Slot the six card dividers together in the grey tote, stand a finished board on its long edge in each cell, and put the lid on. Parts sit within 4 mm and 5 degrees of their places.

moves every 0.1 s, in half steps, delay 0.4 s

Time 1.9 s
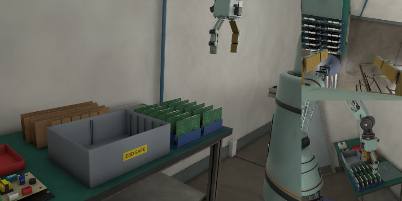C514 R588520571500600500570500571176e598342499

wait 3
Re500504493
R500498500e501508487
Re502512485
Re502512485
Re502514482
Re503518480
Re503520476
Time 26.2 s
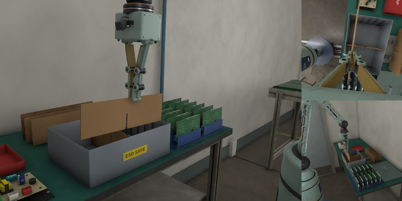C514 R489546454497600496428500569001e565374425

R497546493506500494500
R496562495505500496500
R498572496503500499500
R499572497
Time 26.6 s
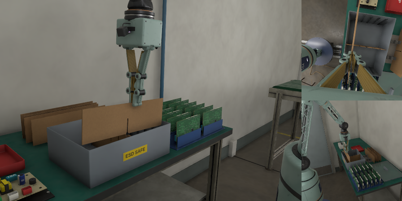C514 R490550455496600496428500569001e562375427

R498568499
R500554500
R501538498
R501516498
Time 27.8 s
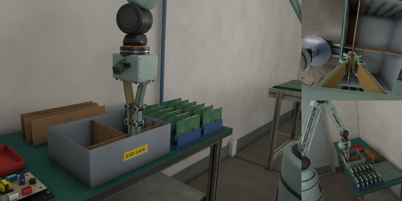C514 R489574453500600500428500569001e541386432

R500468500
R494446506
R482432517
R464442536
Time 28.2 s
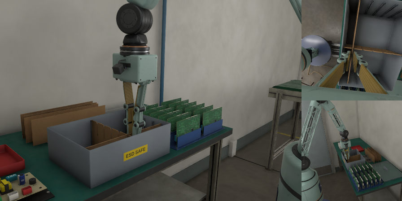C514 R489574453500600500428500569012e541386432

R441468558
R426494572
R420504577
R422502577
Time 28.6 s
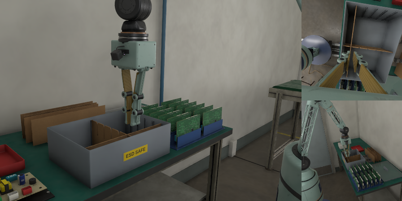C514 R487563456500600500428499569012e548382430

R421502578
R422502577
R421502578
R421504576
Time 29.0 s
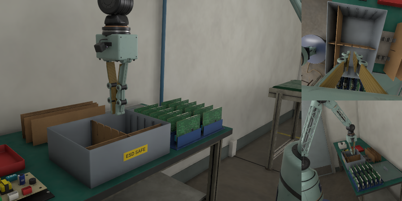C514 R472560470501600499428501569012e543386436

R421504576
R421504578
R421502578
R422504577
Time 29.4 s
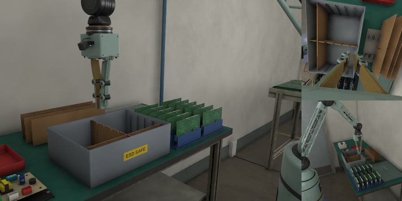C514 R456560485501600499428502569012e533394445

R424508573
R439516561
R463530538502500504500
R483530516
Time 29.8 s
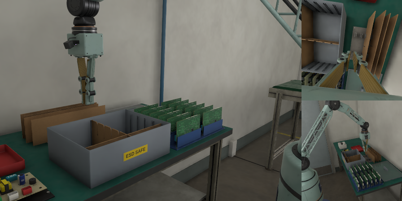C514 R440560501502600499428502569012e523405454

hold
hold
hold
hold
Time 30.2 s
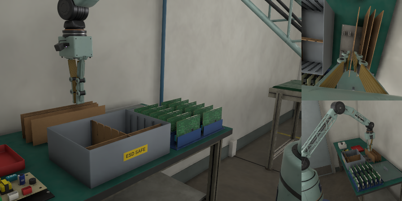C514 R429564511502600498428502569012e514416462

R499512502
R499526502
R499534502
R500532500502500501500
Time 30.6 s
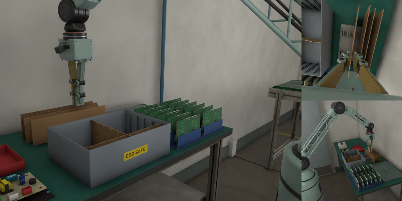C514 R429566511500600500428501569012e514416462

R501528498
R501526498
hold
hold
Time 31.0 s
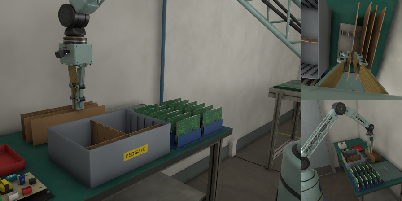C514 R429570512500600500428500569012e513418463

R500498500
R499500502500500500488
hold
R500500500
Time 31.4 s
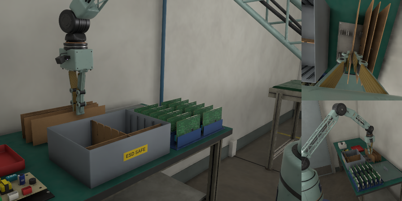C514 R429575512500600500428500569012e511420464

hold
hold
hold
hold
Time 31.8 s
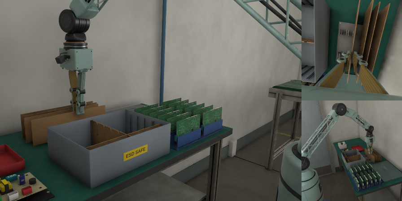C514 R429575512500600500428500569008e511420464

hold
R500478500
R500450500
R500418500
R501404498
R511394490
R524398477
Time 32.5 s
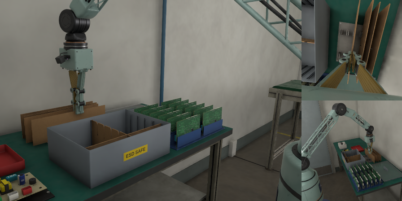C514 R429574512500600500428500569001e512419463

R544418459498500499500
R561442443
R573468430496500500500
R578486423
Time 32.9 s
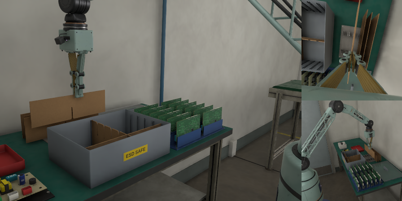C514 R430555511499600501428499569001e519410459

R580496423
R580500423497500498500
R582500424
R580500423495500497500
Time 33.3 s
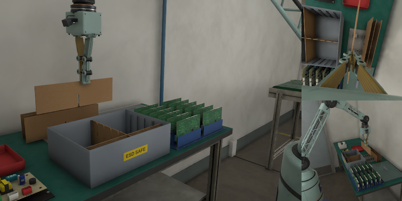C514 R441541500498600501428498569001e532397450

R580500423495500497500
R580500423
R580500423496500500500
R574502428
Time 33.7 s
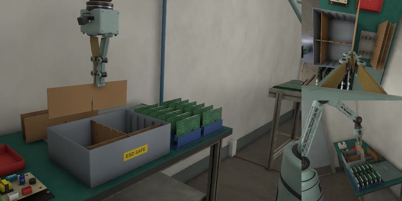C514 R458541484496600500428497569001e545386440

R555514449
R532524470
R512522488
hold
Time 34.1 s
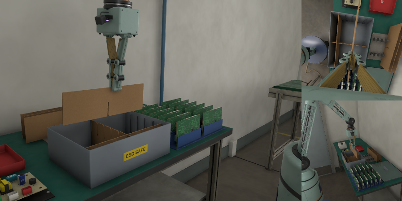C514 R474541469496600499428497570001e558378431

R500500500498500499500
R500500500
R500502500
R500512500
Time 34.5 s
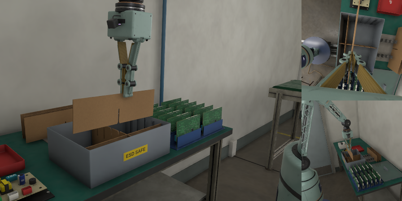C514 R482544461496600498428499570001e561376428

R503518499
R503522502
R505518503
R502520504
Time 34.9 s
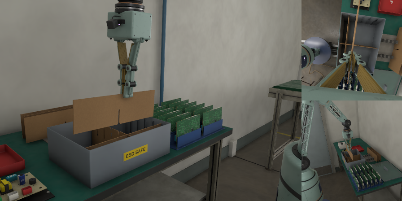C514 R482544461497600497428500570001e561376428

R502524501
R498534499502500497500
R496544495504498493500
R494560494506500494500
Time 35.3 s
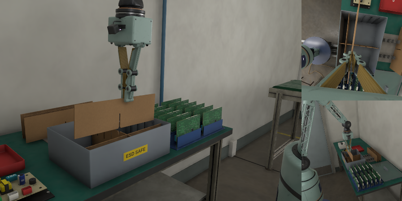C514 R483548461497600497428500569001e559377430

R496572495504500498500
R501574498
R501568498
R500554500
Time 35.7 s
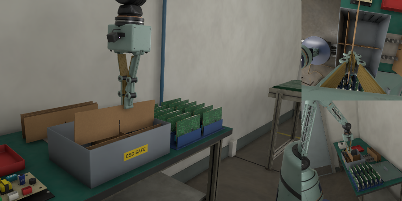C514 R483555461499600498428500569001e553380431

R500538500
R500520500
hold
hold
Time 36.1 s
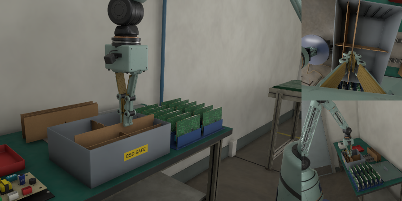C514 R482570460500600500428500569001e542386435

R500500500500500500510
R500500500500500500506
hold
hold
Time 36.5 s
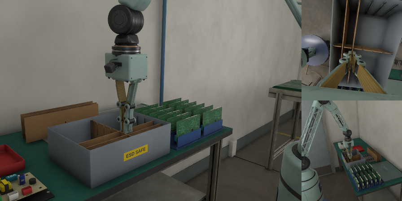C514 R482575460500600500428500569001e538389436

hold
hold
R500488500
R500468500
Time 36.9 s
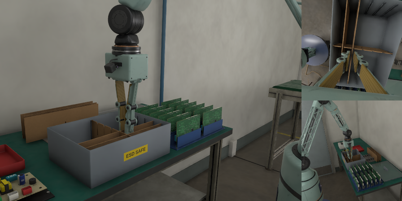C514 R482575460500600500428500569012e538389436

R494446506
R483432516
R462440535
R439466557498500499500
R424492571498500499497
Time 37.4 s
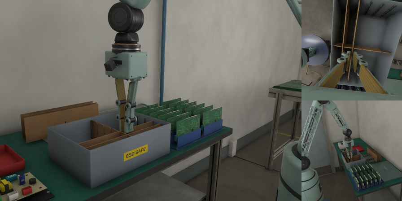C514 R482572460500600500428500569012e540387435

R421502576
R419502575
R420504577
R420504577
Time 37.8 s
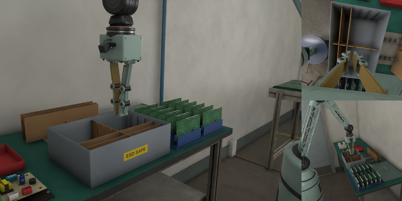C514 R475560467500600500428500569012e544385436

R418502576
R418502576
R418502576
R420504577
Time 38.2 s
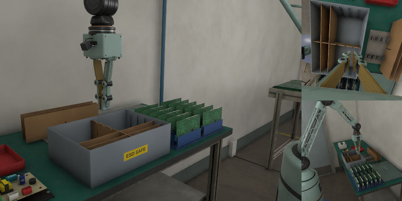C514 R459560482501600498428502569008e533394445

R419504575
R421504576
R422506574
R436516562
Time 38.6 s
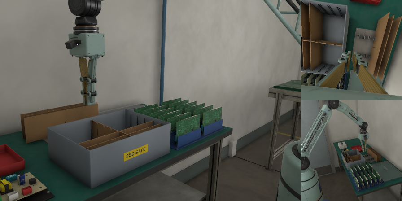C514 R442560497501600498428502569008e523404454

R461530537
R483530516
R495518504
hold
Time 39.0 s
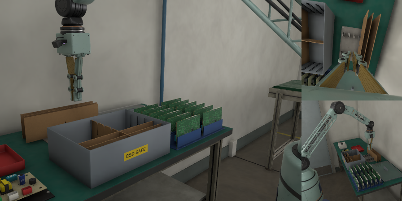C514 R426561512502600498428502569008e513417463

hold
R497514501503502502500
R496528502503502502500
R497534501
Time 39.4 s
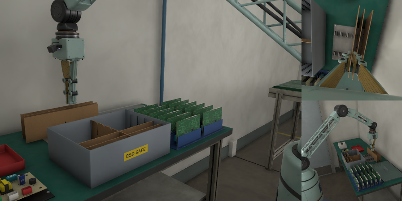C514 R420566517501600499428502569008e509424466

R500528500502502501500
R500522500
R500520500
R502512501
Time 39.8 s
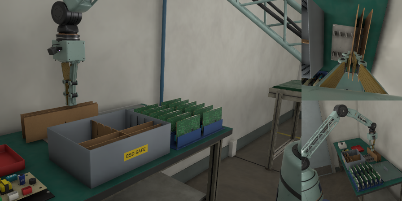C514 R420568517500600500428499570008e508424466

hold
R500500500
R498500499500500500492
hold
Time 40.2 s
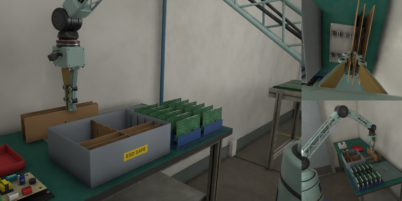C514 R420573517499600501429499570008e507426466

hold
hold
hold
hold
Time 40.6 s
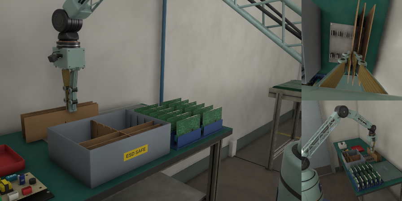C514 R420574517499600501429499570005e507426466

R500476500
R500450500
R503418499
R504402498
R512392488
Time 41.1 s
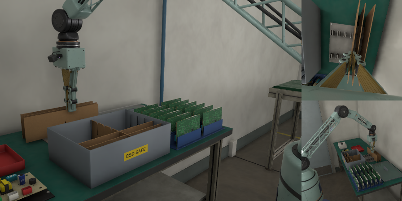C514 R420574517499600501429499570001e507426466

R523398479
R544418459498500499500
R563440443
R576468429497498501500
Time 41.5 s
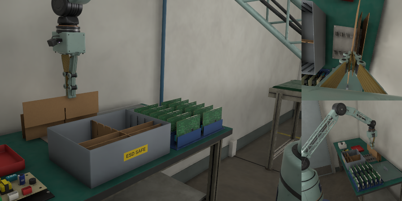C514 R421556517498600502429498570001e512419464

R581488425
R582500424
R582500424495500497500
R583502422
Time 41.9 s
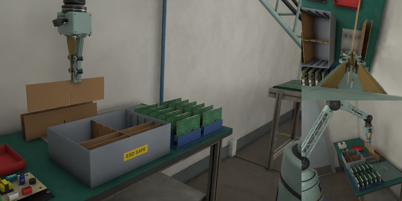C514 R430541508497600502429497570001e523405456

R582502424495500497500
R582502424495500497500
R584500425
R582500424494500499500
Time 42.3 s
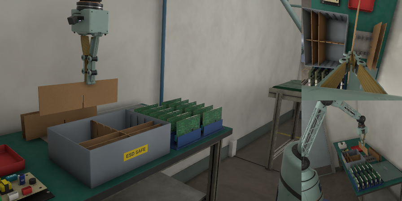C514 R448540492496600501428496570001e536392446

R576504429
R556514447
R532524470
R513522490
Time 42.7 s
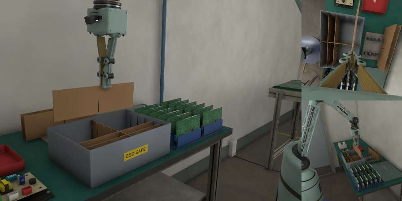C514 R465541477495600500428497570001e549383437

hold
hold
hold
hold
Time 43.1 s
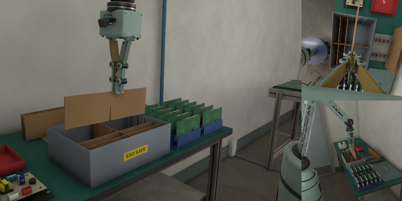C514 R475544467496600499428498570001e557378431

hold
R499508502
R501516503500498500500
R502520504
R506516506
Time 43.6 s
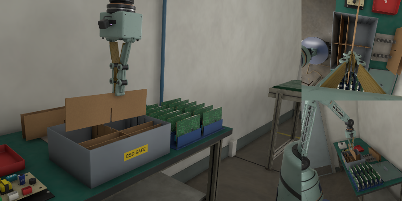C514 R475544467496600498428499570001e556379432

R504518505
R501524503
R497536498504500498500
R494546494506500494500
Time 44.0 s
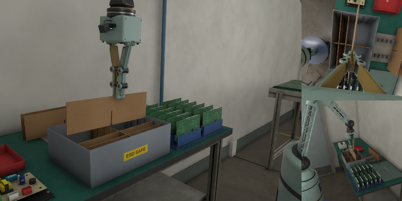C514 R475547468497600498428499569001e554380433

R494560494506500494500
R496570495
R499574497
R498568499
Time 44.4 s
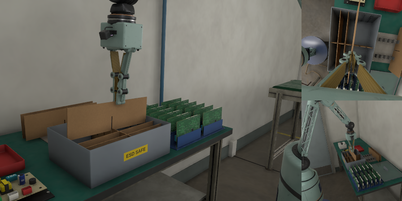C514 R475553468497600499428499569002e551381434

R499554502
R500536500
R500518500502500501500
R500506500
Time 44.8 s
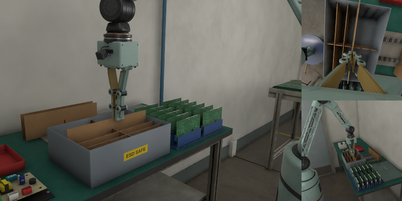C514 R475568467500600500428500569002e540387437

hold
hold
R500502500500500500510
R500502500500500500506
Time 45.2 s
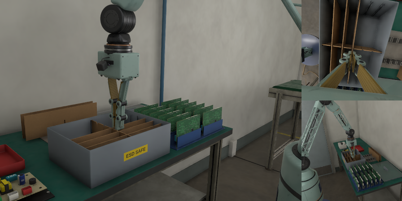C514 R475574467499600501428499569001e535391439

hold
hold
hold
hold
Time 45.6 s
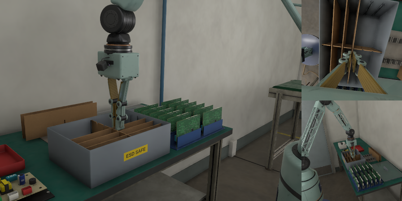C514 R475574467499600501428499569011e535391440

R500496500
R500476500
R496452502
R481434516
R462436535502500501500
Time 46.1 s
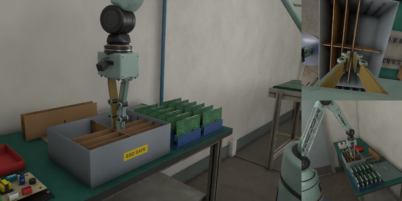C514 R475574467499600501428499569012e535391440

R444460557500500500500
R427484573
R416500582
R416502582
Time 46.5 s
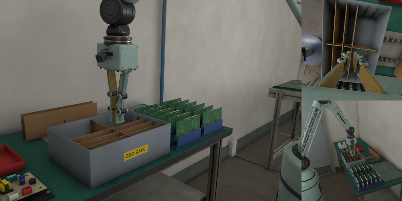C514 R473566468499600501428498569012e540388438

R418502584
R418502584
R418502584
R418502581
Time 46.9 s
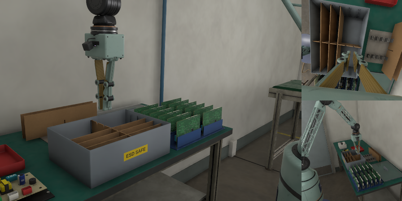C514 R459560482499600500428499569012e535392444

R416502582
R416502582503502502500
R418504584
R422510577502500504500
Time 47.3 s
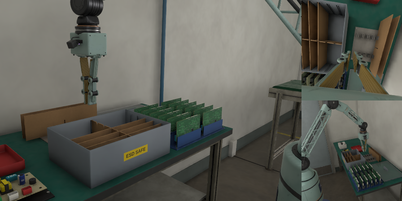C514 R443560499500600500428500569012e524403454

R445522555
R469532531502500504500
R487526513
hold
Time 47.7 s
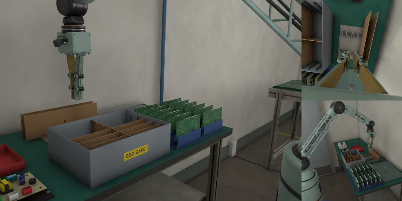C514 R426560515501600500428501570012e514417463

R500502500
hold
hold
hold
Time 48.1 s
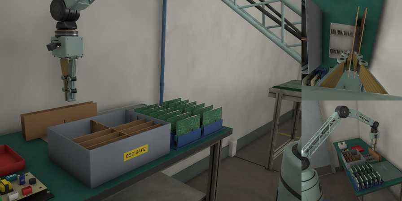C514 R418564523501600499428501570012e507427469

R500512500
R499526502
R499536502
R500536500
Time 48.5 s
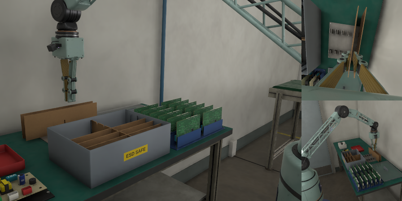C514 R418565523499600500428499570012e508426468

R501530498
R500524500
R500514500
hold
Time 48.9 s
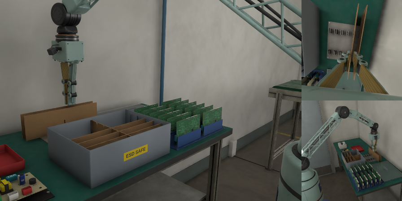C514 R417569523499600500428499570012e507428469

hold
R500500500500500500488
hold
hold
